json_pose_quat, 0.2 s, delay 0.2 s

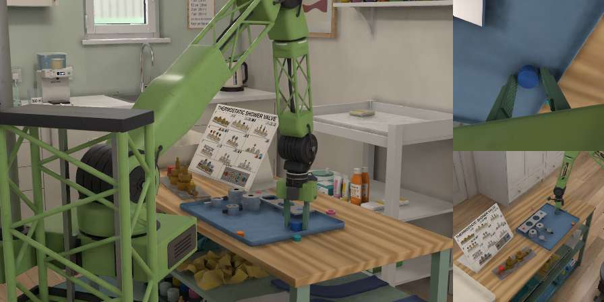R 689 -228 13, 0 0 -100, -9 -100 0, 44. Base. Camera -1147 -697 628, 92 34 -20, 35 -94 0
{"arm": {"position": [0.689, -0.228, 0.013], "rotation": [0.001, 0.999, -0.044, 0.001], "gripper": 0.044}, "base": [0.000, 0.000, 0.000]}

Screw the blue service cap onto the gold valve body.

{"arm": {"gripper": 0.025}}
